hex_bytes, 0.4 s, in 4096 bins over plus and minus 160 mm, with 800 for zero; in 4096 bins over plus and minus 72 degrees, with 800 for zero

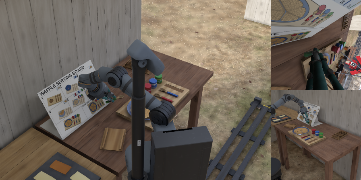R -136 1386 1732, 43 77 47, -16 -44 88, 16. Base. Camera 1468, 0 61 79, 100 0 0

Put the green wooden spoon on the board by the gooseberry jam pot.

489AFC7D493E88BC6CE52800800800
